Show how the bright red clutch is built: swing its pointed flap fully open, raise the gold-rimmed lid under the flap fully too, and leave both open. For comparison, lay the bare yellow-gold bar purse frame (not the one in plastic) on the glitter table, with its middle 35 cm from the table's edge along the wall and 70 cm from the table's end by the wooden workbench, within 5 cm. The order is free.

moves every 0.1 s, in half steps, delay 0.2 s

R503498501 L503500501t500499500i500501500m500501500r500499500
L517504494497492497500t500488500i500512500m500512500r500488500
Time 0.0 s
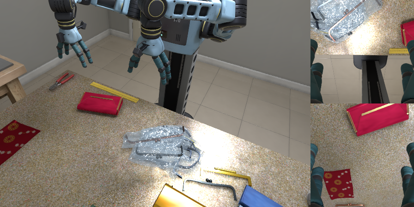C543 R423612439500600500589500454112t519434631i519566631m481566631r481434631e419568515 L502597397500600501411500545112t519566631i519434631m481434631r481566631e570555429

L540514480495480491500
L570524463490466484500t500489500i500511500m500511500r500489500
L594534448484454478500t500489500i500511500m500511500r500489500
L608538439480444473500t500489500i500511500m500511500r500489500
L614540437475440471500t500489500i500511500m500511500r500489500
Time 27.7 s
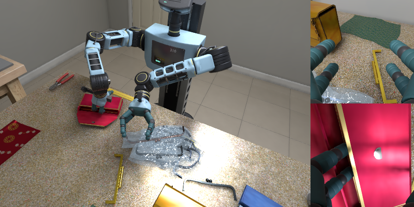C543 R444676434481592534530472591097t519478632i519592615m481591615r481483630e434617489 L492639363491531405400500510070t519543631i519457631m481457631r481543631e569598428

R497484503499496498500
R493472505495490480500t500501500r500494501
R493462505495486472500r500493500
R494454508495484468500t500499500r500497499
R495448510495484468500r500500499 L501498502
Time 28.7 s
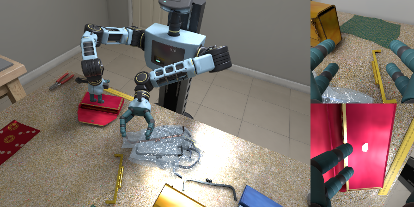C543 R443661438499596529510471595095t519480631i519592615m481591615r481480631e429611497 L492639363491531405400500510070t519543631i519457631m481457631r481543631e569598428

R503468545e487470536
R503476545e487476534
R504480543
R505484539
R506490534
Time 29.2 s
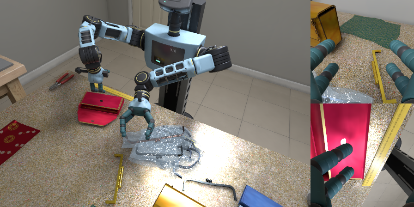C543 R443654447502596528508472596095t519480631i519592615m481591615r481480631e425604506 L492639363491531405400500510070t519543631i519457631m481457631r481543631e569598428

R503494527
R502496518
R503498508
R502498495
R500492481
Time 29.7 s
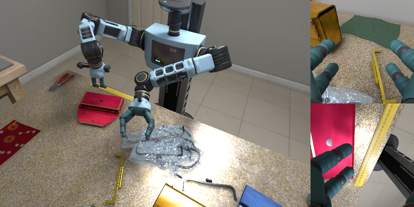C543 R444653453502596529508471595095t519480631i519592615m481591615r481480631e423604511 L492639363491531405400500510070t519543631i519457631m481457631r481543631e569598427

R499478473
R499446473e536466475
R500414483e546442486
R503392509e541434509
R506392536m500501500e529436528
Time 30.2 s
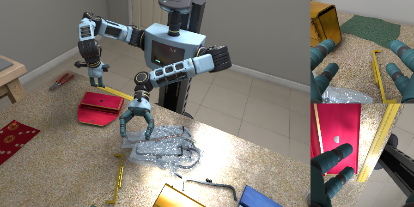C543 R443644447503596529508470595095t519480631i519592615m481591615r481480631e428599507 L492639363491531405400500510070t519543631i519457631m481457631r481543631e569598428

R504426537e518456528
R502462523
hold
hold
R503500501
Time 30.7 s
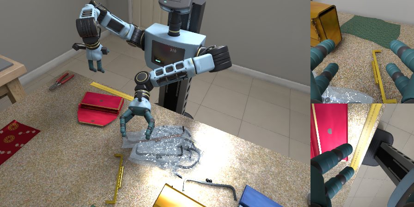C543 R444630452502596529508471595095t519480631i519592615m481592615r481480631e432590511 L492639363491531405400500510070t519543631i519457631m481457631r481543631e569598428

R502506499500502500500
R502536480500504500500
R499570460500506500500
R498594446500508500500
R499600443500508500500
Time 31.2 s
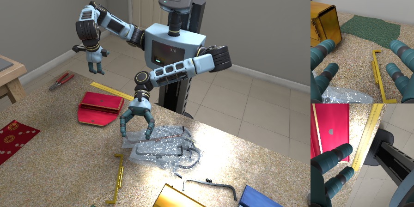C543 R444635449503596529510471595095t519480631i519592615m481592615r481480631e432592508 L492639363491531405400500510070t519543631i519457631m481457631r481543631e569598428

R500598447498508501500
R501592453498506501500
R501586460498506501500
R499580466
R500576477498504501500e507530472
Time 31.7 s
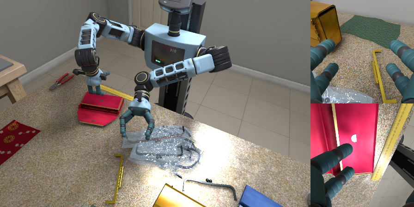C543 R443657437505595530516470594095t519480631i519592615m481592615r481480631e434602497 L492639363491531405400500510070t519543631i519457631m481457631r481543631e569598428

R500572487
R501560497
R501548504
R501536510
R503526514498500501500
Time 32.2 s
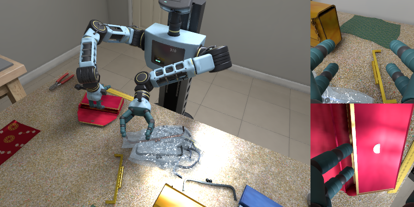C543 R443672434506595530517470594095t519480631i519592615m481592615r481480631e434607494 L492639363491531405400500510070t519543631i519457631m481457631r481543631e569598427

R505518515
R505514513
R501510510
R501508508
hold
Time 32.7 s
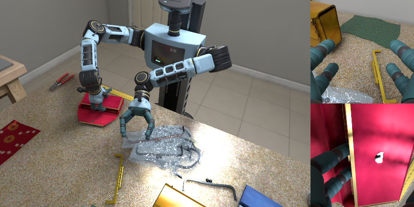C543 R443677436505596529517471594095t519480631i519592615m481592615r481480631e431608495 L492639363491531405400500510070t519543631i519457631m481457631r481543631e569598427

R501506504
Rt500499502r500502501
Rt500498503r500501501
Rt500496503r500501500
Rt500494503
R501506504503500501500t500493502r500500499
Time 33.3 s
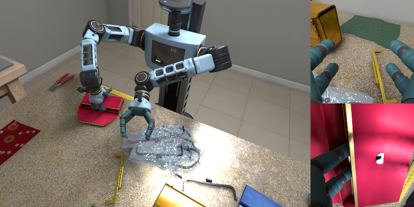C543 R444677437505596528518471594094t519482632i519592615m481592615r481481632e431608496 L492639363491531405400500510070t519543631i519457631m481457631r481543631e569598427

R502508506503500509500t500491501
R504510505504500518500t500490499r500499500
R508510506505506528500t501490498
R510508505507512533500t501492498r500497502
R510506505511514537500t500503500r500494504
R511504507513516538500t500507501r500493504
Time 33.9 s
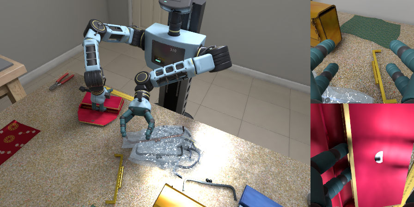C543 R444677437494595530523472593103t519473631i519592615m481592615r481484629e435606493 L492639363491531405400500510070t519543631i519457631m481457631r481543631e569598427

R512506504514516540500t499508501r500491504 L501498502
R510506505513516538500t500508500r500488504
R508508506511510526500t499514498r500485504
R505508507t500519496r500482504
R501508508504502505500t500521494r500481504
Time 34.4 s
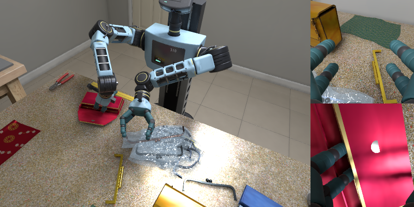C543 R446676437473588539542474587101t519475633i519592615m481592615r481486629e444605486 L492639363491531405400500510070t519543631i519457631m481457631r481543631e569598427

Rt500512494r500481503
Rt500500498r500481503
hold
R497508503502500499500
R499498503499498492500t500488504r500498503
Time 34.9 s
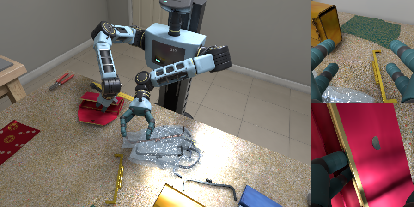C543 R447676437470586541544475586082t518494626i519592615m481592615r481483629e445605486 L492639363491531405400500510070t519543631i519457631m481457631r481543631e569598427

R499488503496496482500r500500503
R501486502497496484500r500502503
Rr500500503
Rr500499501
Rr500498500
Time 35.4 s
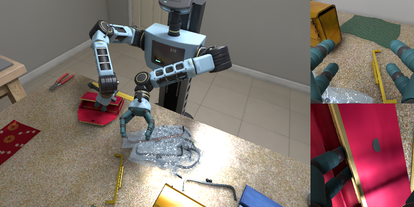C543 R446674437477589538540473588095t518481631i519592615m481592615r481482632e442604488 L492639363491531405400500510070t519543631i519457631m481457631r481543631e569598427

Rr500499499
hold
hold
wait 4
R497484503495494487500
R493470505491490475500
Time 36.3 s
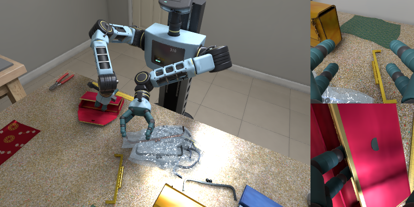C543 R447674437477589539540472588095t518481631i519592615m481592615r481481632e442604488 L492639363491531405400500510070t519543631i519457631m481457631r481543631e569598427

R493458509490486465500
R494452513489484463500
R495450517492486465500
R497448522494488470500t501500501
R502450529496492478500t501501501
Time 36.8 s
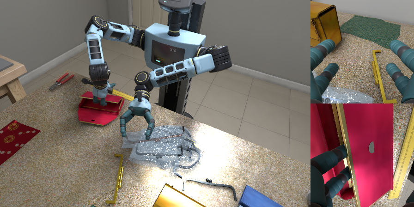C543 R446666439495595531524471593096t518480631i519592615m481592615r481481632e434602497 L492639363491531405400500510070t519543631i519457631m481457631r481543631e569598428

R504456535498496484500
R507464538t501502500
R507472538t500502499
R505482528t499501498r500500499
hold
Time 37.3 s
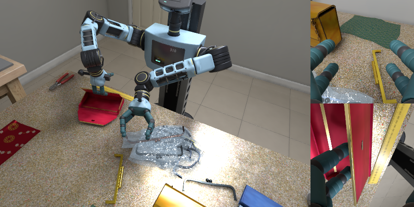C543 R446656446505596528517471594095t520481632i519592615m481592615r481481632e429599505 L492639363491531405400500510070t519543631i519457631m481457631r481543631e569598427

R501496504t498499498
hold
Rt499498500
R503498503t500499502
R505492515t501500502
R505486528
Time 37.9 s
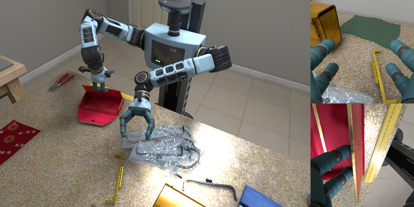C543 R447655448506596529517470594096t517480630i519592615m481592615r481481631e428599507 L492639363491531405400500510070t519543631i519457631m481457631r481543631e569598427

R506486536t501501500
R508488535
R507492532r500501501
R506494523
R503496516
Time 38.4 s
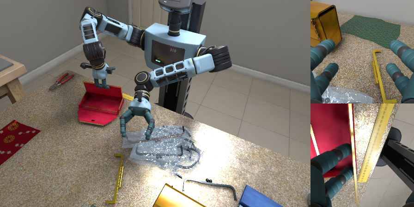C543 R448653453505596529517471594096t518480631i519592615m481592615r481480631e426597512 L492639363491531405400500510070t519543631i519457631m481457631r481543631e569598427

Rt500502500r500502500e503494503
R502498499t500503499r500502499
R501498491r500501499
R499490479t501504498r500500499
R496478472
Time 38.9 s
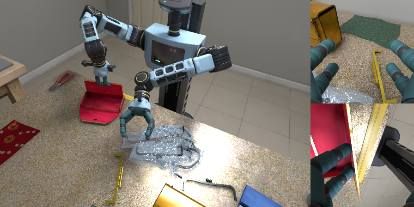C543 R448653455505596529517470594095t518480631i519592615m481592615r481481632e426597513 L492639363491531405400500510070t519543631i519457631m481457631r481543631e569598428

R495446474t500499500r500499500
R498416484
R504394511t499497501
R508392535
R506424536
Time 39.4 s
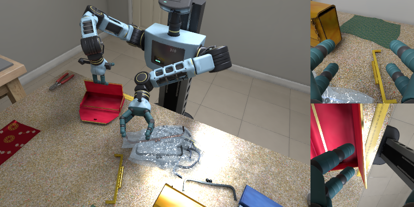C543 R447642450506596529517470594094t519482630i519592615m481592615r481481631e430593510 L492639363491531405400500510070t519543631i519457631m481457631r481543631e569598428

R504462522
hold
hold
hold
hold
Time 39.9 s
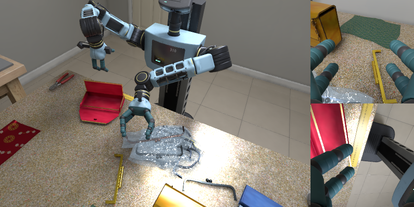C543 R448630455505596529517471594095t518481631i519592615m481592615r481481631e430591513 L492639363491531405400500510070t519543631i519457631m481457631r481543631e569598427

hold
hold
hold
hold
hold
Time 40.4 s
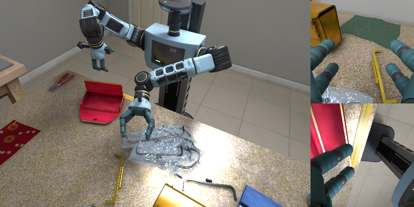C543 R448630455505596529517470594095t518481631i519592615m481592615r481481631e430591513 L492639363491531405400500510070t519543631i519457631m481457631r481543631e569598427

hold
hold
hold
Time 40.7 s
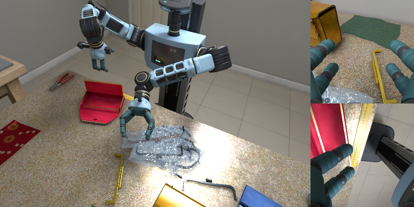C543 R448630455505596529517470594095t518481631i519592615m481592615r481481631e430591513 L492639363491531405400500510070t519543631i519457631m481457631r481543631e569598427

hold
hold
hold
hold
hold
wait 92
done
